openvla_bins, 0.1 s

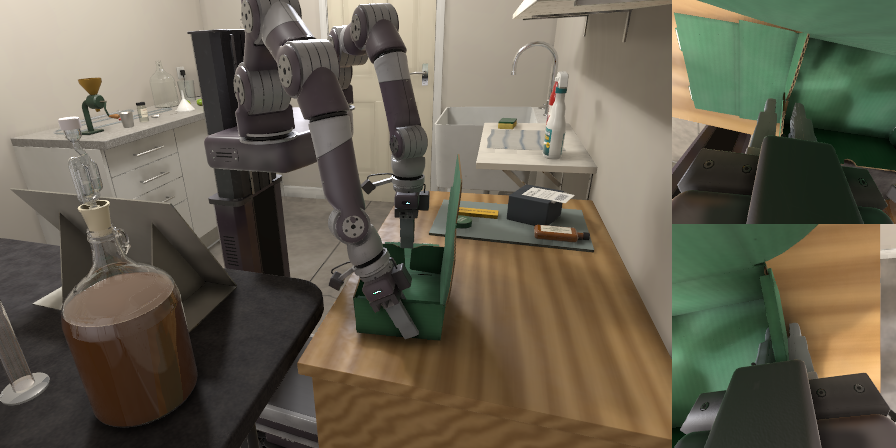R 135 188 800, 50 84 20, -24 36 -90, 15. L 162 36 993, 5 92 39, -22 40 -89, 20. Base. Camera 519, -5 -92 -40

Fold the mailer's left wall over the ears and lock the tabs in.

128 128 128 128 128 128 26 131 120 141 128 128 128 55 128 128 128
